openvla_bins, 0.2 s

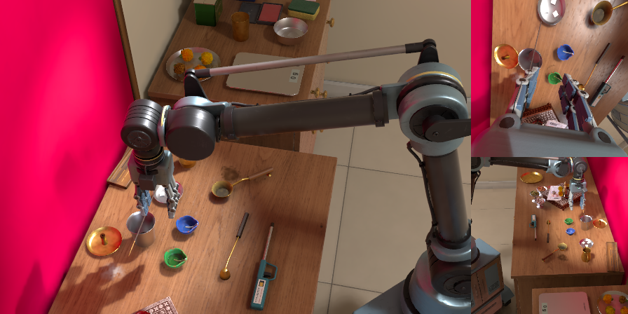R -174 106 1385, 3 67 74, 99 9 -12, 50. Camera 2036, -4 -67 -74

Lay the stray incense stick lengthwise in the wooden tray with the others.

105 139 126 128 134 134 106
